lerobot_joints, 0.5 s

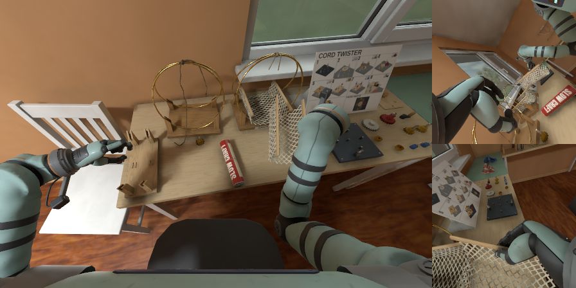R joints 24 -4 6 133 27 -148 168, 459 -296 962, 77 11 -63, -23 -87 -44, 0, tips 12 32 104, 18 41 104, 3 45 105. L joints -11 36 23 134 129 -72 -35, 335 234 999, 40 -59 -70, -29 64 -71, 15, tips 14 -20 91, 14 -59 92, 5 -36 62. Torso joints 245. Base. Head 0 50. Camera 131 0 1358, 54 0 -84, 0 -100 0
{"right_j1.pos": 24.3, "right_j2.pos": -3.6, "right_j3.pos": 6.2, "right_j4.pos": 133.2, "right_j5.pos": 26.7, "right_j6.pos": -148.1, "right_j7.pos": 167.7, "right_grip.pos": 0, "right_thumb_x.pos": 11.8, "right_thumb_y.pos": 32.4, "right_thumb_z.pos": 103.8, "right_index_x.pos": 17.8, "right_index_y.pos": 40.5, "right_index_z.pos": 104.4, "right_middle_x.pos": 3.1, "right_middle_y.pos": 44.5, "right_middle_z.pos": 104.6, "left_j1.pos": -10.7, "left_j2.pos": 36.3, "left_j3.pos": 23.3, "left_j4.pos": 134.0, "left_j5.pos": 129.1, "left_j6.pos": -72.4, "left_j7.pos": -34.5, "left_grip.pos": 19, "left_thumb_x.pos": 13.9, "left_thumb_y.pos": -19.9, "left_thumb_z.pos": 90.5, "left_index_x.pos": 14.0, "left_index_y.pos": -58.9, "left_index_z.pos": 91.6, "left_middle_x.pos": 5.2, "left_middle_y.pos": -36.4, "left_middle_z.pos": 62.4, "t1.pos": 245.4, "forward.pos": 0.0, "left.pos": 0.0, "turn_left.pos": 0.0, "pan.pos": 0.0, "tilt.pos": 50.0}

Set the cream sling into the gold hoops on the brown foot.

{"right_j1.pos": 24.2, "right_j2.pos": -3.9, "right_j3.pos": 6.2, "right_j4.pos": 133.6, "right_j5.pos": 26.7, "right_j6.pos": -148.3, "right_j7.pos": 167.8, "right_grip.pos": 0, "right_thumb_x.pos": 24.8, "right_thumb_y.pos": 65.4, "right_thumb_z.pos": 82.8, "right_index_x.pos": 15.8, "right_index_y.pos": 24.2, "right_index_z.pos": 95.5, "right_middle_x.pos": 4.1, "right_middle_y.pos": 30.5, "right_middle_z.pos": 95.7, "left_j1.pos": -11.0, "left_j2.pos": 36.3, "left_j3.pos": 23.6, "left_j4.pos": 133.9, "left_j5.pos": 129.6, "left_j6.pos": -72.6, "left_j7.pos": -34.7, "left_grip.pos": 19, "left_thumb_x.pos": 14.1, "left_thumb_y.pos": -19.6, "left_thumb_z.pos": 89.9, "left_index_x.pos": 13.8, "left_index_y.pos": -58.8, "left_index_z.pos": 91.7, "left_middle_x.pos": 5.3, "left_middle_y.pos": -36.4, "left_middle_z.pos": 62.5, "t1.pos": 245.4, "forward.pos": -25.6, "left.pos": 72.8, "turn_left.pos": 1.3, "pan.pos": 0.0, "tilt.pos": 50.0}
